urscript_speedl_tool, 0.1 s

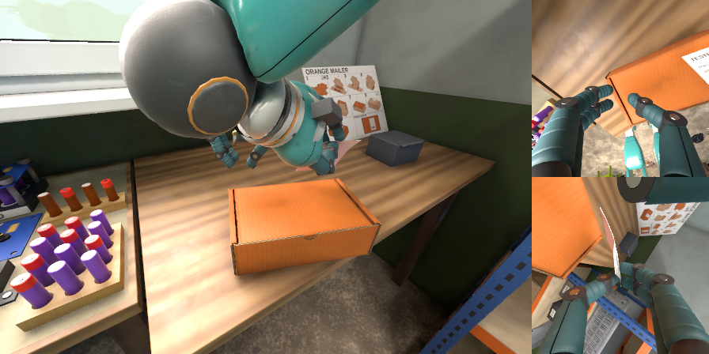R 98 113 290, 59 44 67, -9 -80 60, 0, tips 0 -7 144, 12 6 146, -12 7 146. L -43 155 324, -3 100 3, 96 4 -28, 19, tips 0 19 145, 12 -18 147, -12 -17 147. Base. Head 0 31. Camera 307, 0 51 86, 100 0 0

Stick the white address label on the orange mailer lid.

speedl(in_tool([0.053, 0.016, -0.025, -0.04, -0.04, -0.01]), a=5) # right
rq_move(255) # right
set_thumb([0.000, 0.000, 0.000]) # right
set_index([0.000, 0.000, 0.000]) # right
set_middle([0.000, 0.000, 0.000]) # right
speedl(in_tool([0.000, 0.000, 0.000, 0.00, 0.00, 0.00]), a=5) # left
rq_move(215) # left
set_thumb([0.000, 0.000, 0.000]) # left
set_index([0.000, 0.000, 0.000]) # left
set_middle([0.000, 0.000, 0.000]) # left
set_base([0.000, 0.000, 0.00])
set_head([0.00, 0.00])
